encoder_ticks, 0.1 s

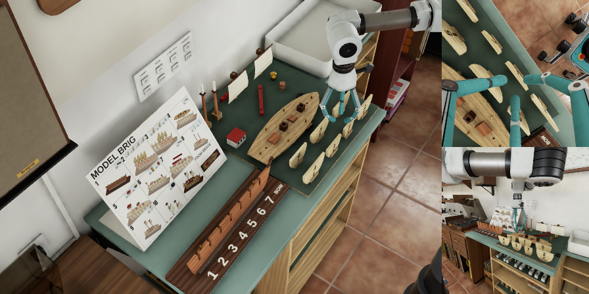R joints 37 86 -41 112 -95 92 109, 357 -423 992, -8 -3 -100, -10 99 -2, 29, tips 0 -21 199, 18 10 199, -18 10 199. Torso joints 440. Base. Camera 291 669 2112, 26 -59 -76, -94 -34 -6
2471,3027,1578,3320,971,3097,3287,29,0,-21,199,18,10,199,-18,10,199,440,0,0,2048

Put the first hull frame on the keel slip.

2630,2989,1426,3349,933,3115,3313,29,0,-21,200,18,10,200,-18,10,200,440,0,0,2048
